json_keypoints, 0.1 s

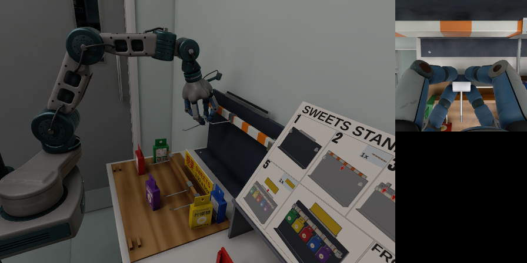R 620 66 1083, 33 -1 -94, -69 -69 -23, 24, tips 0 -21 156, 21 0 157, 0 22 157, -21 0 157. Base. Camera 223 -620 1400, 43 79 -43, 89 -45 7
{"arm": {"points": [579.9, 67.6, 1195.7, 634.8, 81.0, 1087.6, 604.7, 50.9, 1077.5], "thumb": [0.0, -21.0, 156.3], "index": [21.3, 0.0, 156.6], "middle": [0.0, 21.8, 156.6], "ring": [-21.3, 0.0, 156.7]}, "base": [0.0, 0.0, 0.000]}

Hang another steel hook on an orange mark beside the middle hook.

{"arm": {"points": [611.8, 69.8, 1232.4, 658.9, 78.7, 1121.4, 638.8, 58.5, 1115.1], "thumb": [0.0, -14.9, 153.6], "index": [9.0, 0.0, 150.7], "middle": [0.0, 9.5, 150.7], "ring": [-9.1, 0.0, 151.3]}}
